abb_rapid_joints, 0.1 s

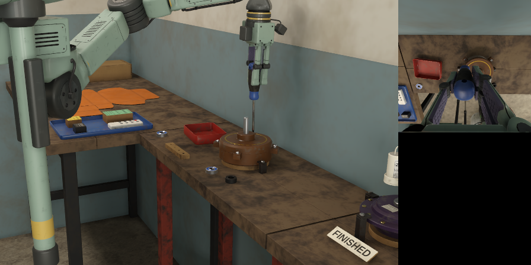R joints -22 117 84 79 64 101 -39, 734 -196 1018, -1 2 -100, -36 -93 -1, 31. Torso joints 604. Base. Camera -400 -1068 1282, 69 66 -28, 69 -72 0
MoveAbsJ [-22.2,116.6,84.4,78.8,64.4,101.3,-39.0], vmax, fine, tool0;
g_MoveTo 30.6;
Set_torso [604.0];
Set_base [0.0,0.0,0.0];

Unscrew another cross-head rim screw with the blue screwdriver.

MoveAbsJ [-22.6,117.1,85.1,78.8,63.2,100.5,-67.4], vmax, fine, tool0;
g_MoveTo 21.6;
Set_torso [602.9];
